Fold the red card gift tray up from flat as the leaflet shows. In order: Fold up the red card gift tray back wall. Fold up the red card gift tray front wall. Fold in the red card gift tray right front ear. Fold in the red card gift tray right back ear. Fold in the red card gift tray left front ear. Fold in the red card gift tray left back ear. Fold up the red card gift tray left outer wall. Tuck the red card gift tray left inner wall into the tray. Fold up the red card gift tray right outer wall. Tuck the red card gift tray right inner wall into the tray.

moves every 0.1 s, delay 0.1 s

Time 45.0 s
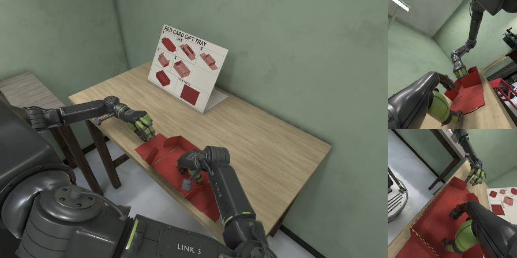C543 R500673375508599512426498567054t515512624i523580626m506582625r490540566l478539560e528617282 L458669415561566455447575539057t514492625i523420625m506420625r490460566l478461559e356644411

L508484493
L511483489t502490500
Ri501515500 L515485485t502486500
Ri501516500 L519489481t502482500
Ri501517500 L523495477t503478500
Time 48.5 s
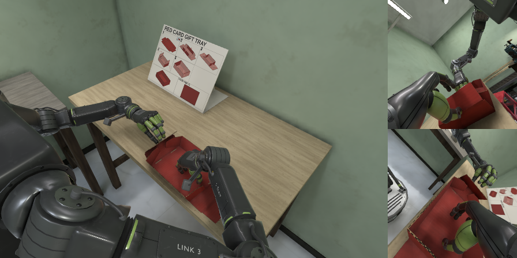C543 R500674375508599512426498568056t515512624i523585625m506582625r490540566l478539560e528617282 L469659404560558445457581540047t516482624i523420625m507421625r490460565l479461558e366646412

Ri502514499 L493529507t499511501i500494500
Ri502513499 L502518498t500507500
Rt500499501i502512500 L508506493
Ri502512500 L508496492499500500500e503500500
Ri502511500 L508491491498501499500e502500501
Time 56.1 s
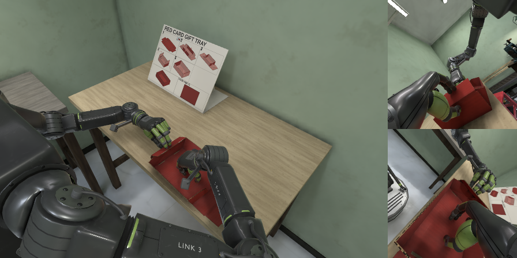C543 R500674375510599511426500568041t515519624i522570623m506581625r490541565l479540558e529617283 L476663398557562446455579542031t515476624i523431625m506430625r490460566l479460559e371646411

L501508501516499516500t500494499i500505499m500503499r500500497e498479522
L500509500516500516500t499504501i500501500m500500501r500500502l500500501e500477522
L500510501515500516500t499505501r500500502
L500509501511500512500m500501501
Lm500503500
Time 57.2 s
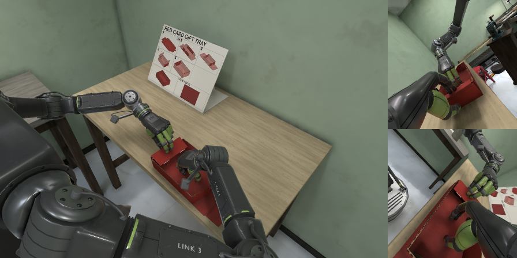C543 R500674375510599511426500568041t515519624i522570623m506581625r490541565l479540558e529618283 L476667398535588468436548560030t515475625i524431626m506430626r490460566l478460559e373635421

L506502493505500506500i500502499
L505505494509500509500t500499500i500501500m501502500
L505507494511500513500
L504508495513500515500t501495499i500501500
L502510497514500515500t501492498i499503499m500503500r500500499l501500499
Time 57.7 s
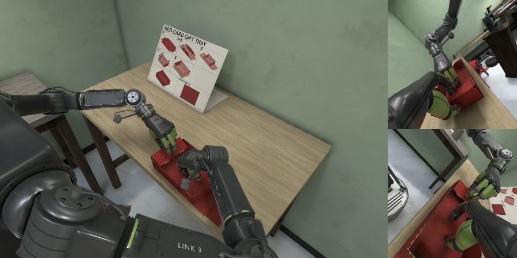C543 R500674375510599511426500568041t515519624i522570623m506581625r490541565l479540558e529618283 L478667396522596480430530565027t515474625i524433626m506433625r490460566l478460559e380629425

L502506498512500513500t501492498m500504499r500500498
L500503500509500510500t500495499
L499501501506500507500i500502500l500500499
L497502503505500504500t500497499m500502499r500499499l500500499
L497503503502500503500t500496499i500503499m500503499r500499498l500500499
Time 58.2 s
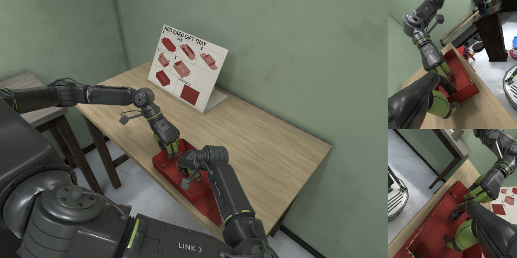C543 R500674375510599511426500568041t515519624i522571623m506581625r490541565l479540558e529617283 L478670396504600496427505569016t516466623i523436625m506436624r490460564l479460558e387624427

L497504501499501503500i500503499l500500499
L497504499497502503500e503498500
L497505498497502503500t500497500i500504500m500504500
L497506498497502502500t501496499i500504499
L497505498496502502500t501494498i500504499m499505499l500500499
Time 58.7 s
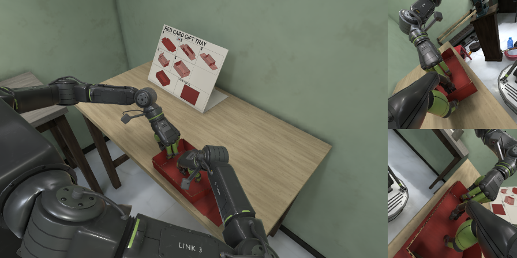C543 R500674375510599511426500568041t515519624i523571623m506581625r490541565l479540558e529617283 L477671396499600495428502570012t515463622i523437625m507437624r490459562l479460557e389622427

L497504498497501502500t501492498i499505499m499505499
L498504498t502491497r500500499
L498503497499501501500t502491497i499505499m500505498
Lt503489496i500505498m500506498
Lt503489496i500506498
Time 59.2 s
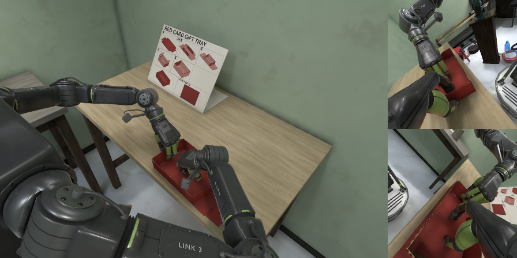C543 R500674375510599511426500568041t515519624i523570623m506581625r490541565l479540558e529617283 L477672395497600492430503571007t514461622i523440624m506440624r490459561l478460556e389623426

Lt503487496m500506498r499500499l500499499
Lt503486495i499506498m500506498
Lt503485494i499507498
Lt504484494m500507497
L499502497t504483494i499508498m500508497r500499499
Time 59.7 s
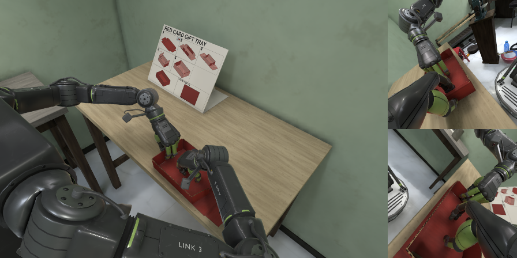C543 R500674375510599511426500568041t515519624i523570623m506581625r490541565l479540558e529617283 L477672395496600492430503571004t515460622i523442624m506442624r490459560l478459555e389623426

Lt504482493m500508497l501500499
Lt504481492i498509497m500508497
Lt504480491m499509496r500500499
Lt504480491i499509496
L499503496t504479490i499510496r500500499l500500499
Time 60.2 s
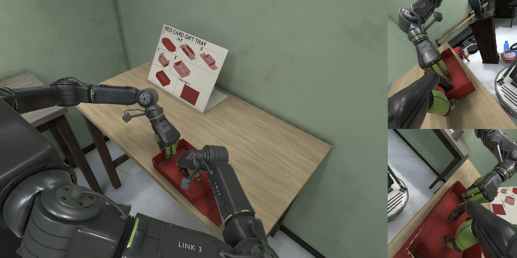C543 R500674375510599511426500568042t515519624i523570623m506581625r490541565l479540558e529617283 L477672396496600492430503571001t515459622i522443624m506443624r490458559l479459554e389623426

L500505496t505478490m500510495r500499498
L500508496t504480491m500509496l500499498
L499511496t504483493i499507497m500507497r500499498
L499514496t503485494i499506498m499506498
L499517496t502486495m499506497l500500499
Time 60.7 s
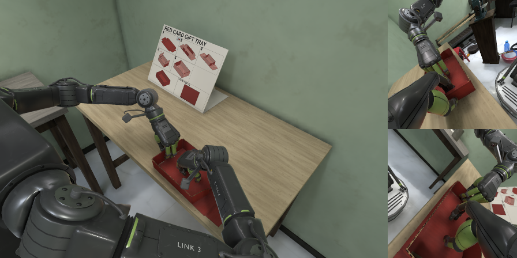C543 R500674375510599511426500568042t515519624i522570623m506581625r490541565l479540558e529617283 L477673396497600492430504571001t515460622i523444624m506444623r490457557l478458552e389623426

L499520497t502487495i499505498m500505498r500500499
L498522497t502487495m500504498
L498524498t501487495i499503499m500503499
L497523498m500502499
Li500501500
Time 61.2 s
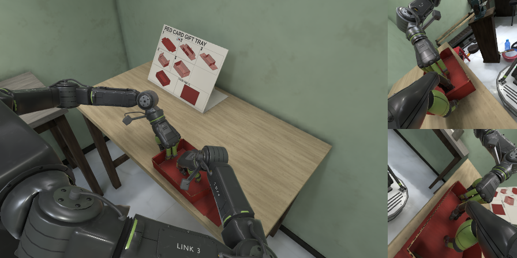C543 R500674375510599511426500568042t514519624i522571623m506581625r490541565l479540558e528617283 L478674395499600493430504572002t516464623i522447623m506446622r490457554l478458551e390624425

Lm500501500
Lt501486496
hold
hold
L496514499t501490497
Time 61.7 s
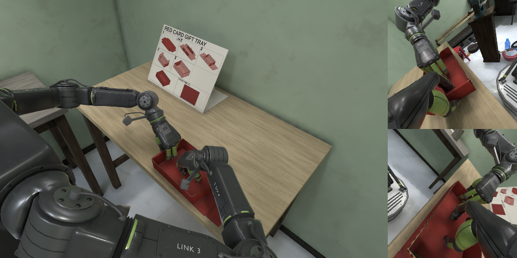C543 R500674375510599511426500568042t514519624i522571623m506581625r490541565l479540558e528618283 L478674395499600494430503572003t516464623i523446623m506446622r490457554l478458551e390624425

L496508499t500497499i500501500m500500499r500500501
L496503498t500501500i500499500m500499500
L496498498t500504500i500497500m500497500
L497495499t501505500i500494500m500493501
R501508497 L499493500t500513501i501485502m500485502r500503503l500501501
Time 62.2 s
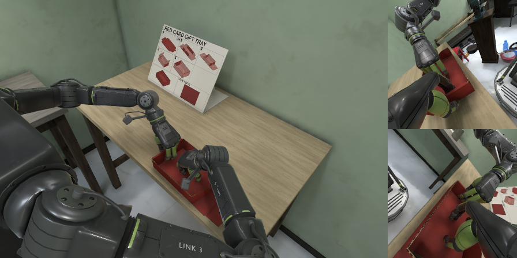C543 R500674375510599511426500568042t515519624i523571623m506581625r490541565l479540558e529617283 L477673395496600492430503571010t516468623i523443623m506442623r490457555l478458551e389624426

R504491494t500493500i501511502m500501500l500499501 L500493500t500511501i501486502m500487502r500503507l501502505
R506472491t500493500i501512502m500502500r500500501 L500491500m500491501r500501505l501501504
R508456491500501499500t500496500m500503500 L499480499t500503500i500496500m500496501r500500503l501502504
R509455487501502501500t500501500i500499500m500499500l500500501 L499469497501499499500r500499504l501502503
R518468478506502511500 L505469492503497498500l501501503
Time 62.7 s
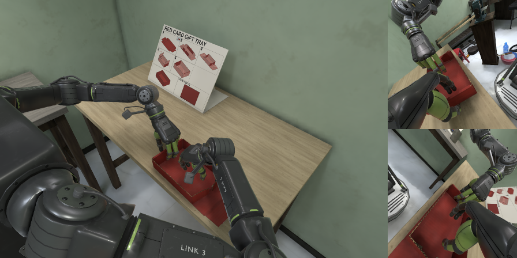C543 R504660371510599510427500569056t515511624i523582625m506583625r490541566l479539559e530610277 L477665395496600492429503571036t516479624i524428625m506428625r490459562l479462557e389621427

R529482470512503521500 L513477485507494496500i500499500r500500502e511486503
R538492465515504526500 L523490475512490494500r500500502
R540497463517505527500 L528503469515487492500l500499501
R539507462519505525500 L521520477511491493500r500501501
R538517463521505522500 L510532489505496496500r500501501
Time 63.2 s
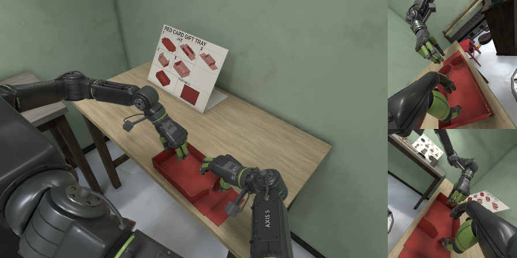C543 R521655354470588536442453566052t515513624i523580625m506581625r490541566l479539560e525606256 L489663384506599511419498559037t515479624i524428625m506428625r490459565l479461559e398618426

R535526465523505520500 L501535498
R531530468522506517500 L499529500
R518530479514504510500 L499522500
R504526493 L499516500
R494516503 L497512501
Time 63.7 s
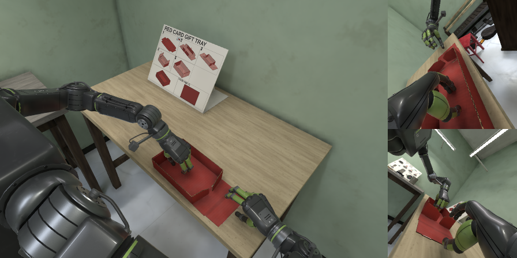C543 R534668342454564562461423551052t515513624i523580625m506581625r490541566l479539560e521620259 L490675383508599512419500558035t515479624i523431624m506428625r490460566l479461559e398625422

R491506508 Li501496502
R491503509 Li501495502
R491502509t500496501 Li501494502
R493502507500500501500t500496501 Lt500499500
R494504506 Li502492502
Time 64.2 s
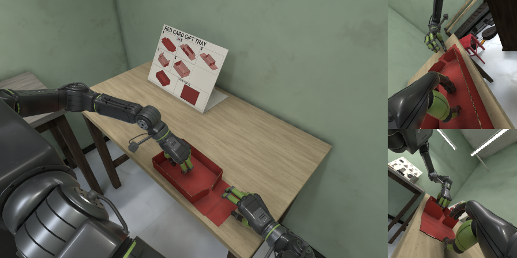C543 R531669344455565561461424552052t514513624i523580625m506581625r490541566l479539560e521620259 L490675383509599512419501558035t515480624i523432624m506428625r490460566l479461559e397625422

Li502491502
Li502490502
Rt501498500 Li502490503
R495501504 Li502489503
R496497503501501501500t501499501 Li503488503
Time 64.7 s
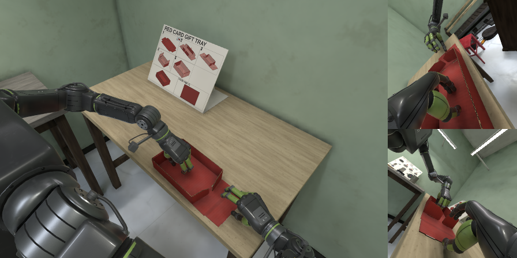C543 R531668345455566561461424552054t514511624i523580625m506581625r490541566l479539560e521619259 L490675383509599511418501558034t515479624i523431625m506428625r490460566l479461559e397625422

R496491503 Li503487502
R495487504t502503501
R493484507t502506500 Li502487502
R489483511t503509500 Li502486502
R485485516t503512500
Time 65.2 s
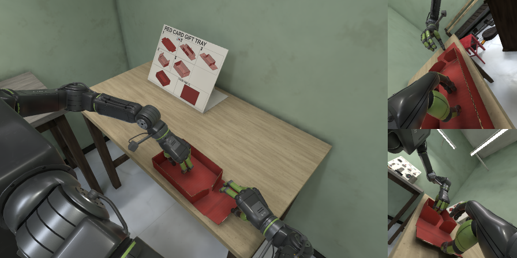C543 R529662347456566561461425553064t513502624i523580625m506581625r490541566l479539560e521615256 L490675383509599511418501558034t515479624i524431625m506428625r490460566l479461559e397625422

R482489519t504516500 Li502484501
R479495522502500502500t504517500 Li502483501
R483498520t500502500 Li502483501
R484504517t499497500
R486509515t498496500 Lt500501500i502485502
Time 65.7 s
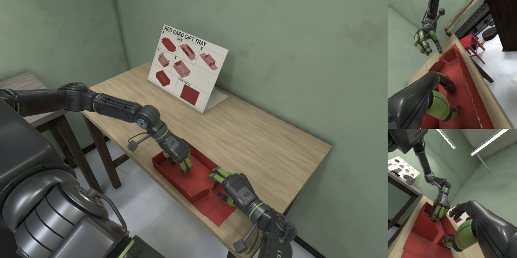C543 R520659357455565562462424552050t516516625i523580625m506581625r490541566l479539560e521617257 L489675383509599511418501558036t515478624i524428625m506428625r490460566l479461559e397625422

R489510511
R495508505500499500500 Li502484502
R508500491500494500500
R519494479500490500500
R521500478501493501500 Li503483502
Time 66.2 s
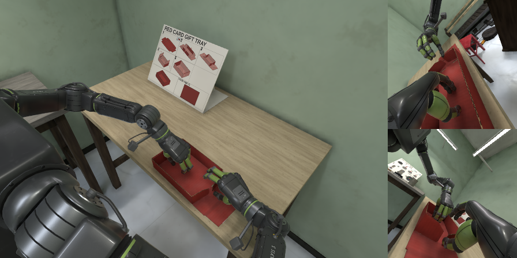C543 R521661355451564559458423549052t515514624i523580625m506581625r490541566l479539560e522619260 L490675383509599511419501558036t515479624i523429625m506428625r490460566l479461559e397625422

R516511483501497502500
R507518493 Li503482502
R499519501
R492512508 Li502481502
R490504510
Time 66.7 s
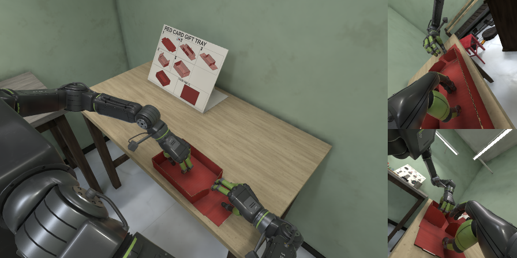C543 R523668352448563558458422547050t515516624i523580625m506581625r490541566l479539560e521624264 L490675383509599511419501558036t515479624i524429625m506428625r490460566l479461559e397625422

R493502507t500497500 Li502480501
R496502504
Li503479501
hold
R499501501500501500500t500498500 Li503478501
R506493494497506497500
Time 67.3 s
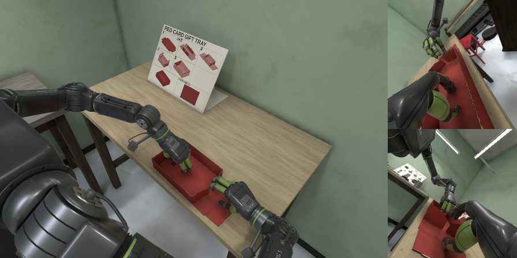C543 R522668353449564558458423547052t515514624i523580625m506581625r490541566l479539560e521623264 L490675383509599511419501558036t515479624i523429625m506428625r490460566l479461559e397625422

R516486484493510494500t500498501 Li503478501
R525488475490508493500
R526497474490503493500t500501500
R516509484493500494500 Li503479500
R504516497495500497500
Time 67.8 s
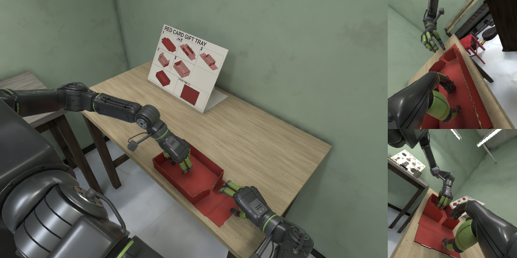C543 R532666343463577552455436562053t515513625i523580625m506581625r490541566l479539560e522612255 L490675383509599511419501558038t515479624i524425626m506428625r490460566l479461559e397625422

R495512506 Li503484500
R492504509499500499500 Li502488500
R490501510 Li502492501
R489502510 Li501495501
R491504509 Li502496501
